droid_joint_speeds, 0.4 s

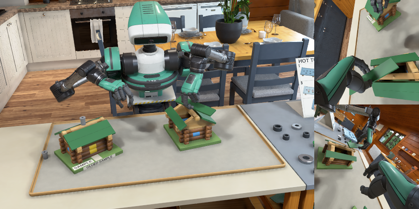R joints 73 60 -31 109 100 -68 -15, 539 -165 1026, 19 30 -94, 51 78 35, 31, tips 15 24 124, 24 70 126, 6 70 125, -10 40 66, -21 39 60. L joints 116 27 -74 68 94 -97 -13, 599 116 1029, -18 30 -94, -54 77 35, 23, tips 15 -29 124, 23 -66 124, 7 -68 125, -10 -43 56, -22 -42 51. Torso joints 148. Base. Camera 1853 -193 1627, -90 11 -42, 14 99 -4

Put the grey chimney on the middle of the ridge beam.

[0.12, 0.38, 0.00, -0.04, -0.19, -0.11, 0.40, 0.68, 0.000, 0.000, 0.000, 0.000, 0.000, 0.000, 0.000, 0.000, 0.000, 0.000, 0.000, 0.000, 0.000, 0.000, 0.000, -0.04, -0.04, 0.01, 0.37, 0.10, -0.19, -0.21, 0.91, 0.000, 0.000, 0.000, 0.000, 0.000, 0.000, 0.000, 0.000, 0.000, 0.000, 0.000, 0.000, 0.000, 0.000, 0.000, -0.003, 0.000, 0.000, 0.000]
